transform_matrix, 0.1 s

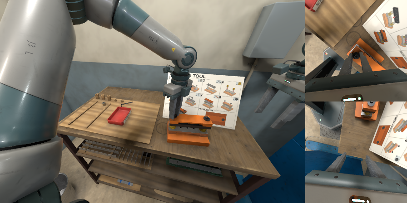R 590 -282 184, 0 0 -100, 97 25 0, 78. L 525 74 139, 0 0 -100, 88 -47 0, 29. Base. Head 22 33. Camera 138 34 463, 77 31 -55, 37 -93 0
right matrix: -0.253 0.968 0.001 0.590 0.968 0.253 -0.003 -0.282 -0.004 0.000 -1.000 0.184; gripper: 0.078
left matrix: 0.466 0.885 -0.002 0.525 0.885 -0.466 0.001 0.074 0.000 -0.003 -1.000 0.139; gripper: 0.029
base: 0.000 0.000 0.000
head: 0.375 0.583

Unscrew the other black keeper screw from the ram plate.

right matrix: -0.253 0.967 0.001 0.590 0.967 0.253 -0.003 -0.282 -0.004 0.000 -1.000 0.184
left matrix: 0.467 0.884 -0.003 0.524 0.884 -0.467 0.001 0.073 -0.001 -0.003 -1.000 0.137; gripper: 0.042
head: 0.373 0.584
